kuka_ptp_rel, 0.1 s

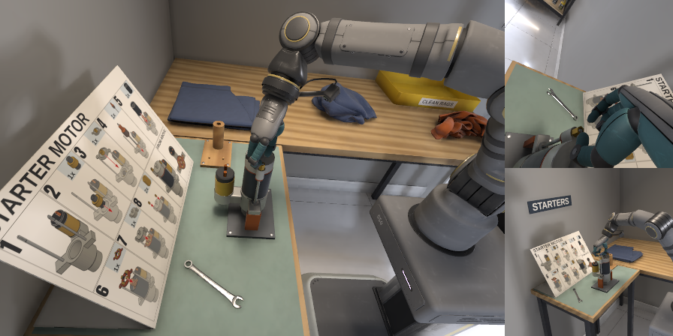R joints 148 -31 118 86 65 82 -96, 517 -4 200, 0 0 -100, 53 85 0, 10, tips 15 24 90, 14 55 92, 5 37 63. Torso joints 522. Base. Camera 577 357 516, -9 -73 -68, -99 1 12

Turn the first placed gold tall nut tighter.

PTP_REL {A1 -0.02, A2 -0.25, A3 0.15, A4 0.68, A5 0.32, A6 -0.50, A7 -0.65}
GRIP(10.1)
